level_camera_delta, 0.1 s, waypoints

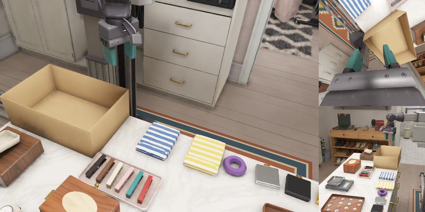R -92 386 670, 0 100 0, -76 0 -65, 54. Camera 693, 3 65 76, 100 -5 0

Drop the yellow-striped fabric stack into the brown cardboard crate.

R534500489500518500500
